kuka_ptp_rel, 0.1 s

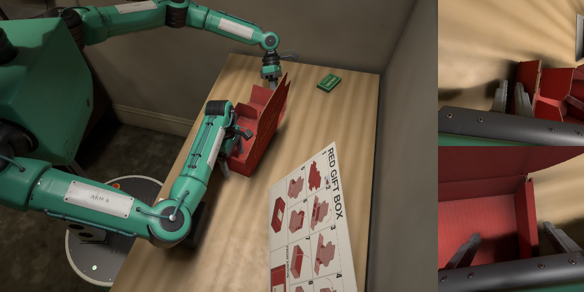R joints 64 10 -82 88 51 -102 96, 577 5 25, 17 -23 -96, -39 -91 15, 108. L joints 72 42 -89 55 129 -62 -22, 739 301 33, 11 -66 -75, -35 -73 59, 14. Torso joints 617. Base. Camera 618 -582 905, -9 59 -80, 100 3 -8

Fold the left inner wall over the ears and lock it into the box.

R: GRIP(110.0)
L: GRIP(14.5)
